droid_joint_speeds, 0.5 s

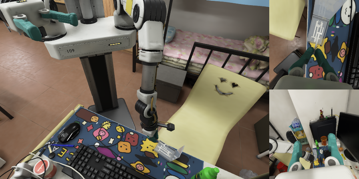R joints 17 -8 8 143 -63 -62 -143, 445 -84 555, 73 67 -7, 68 -73 4, 72. L joints -1 78 10 80 -77 22 -72, 533 151 63, 28 19 -94, 56 -83 0, 3. Torso joints 786. Camera 746 -33 655, -65 25 -72, 34 94 2

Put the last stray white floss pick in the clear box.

[0.00, 0.00, 0.00, 0.00, 0.00, 0.00, 0.00, 0.00, 0.07, 0.06, 0.05, -0.12, 0.06, 0.04, -0.15, 1.00, 0.000]
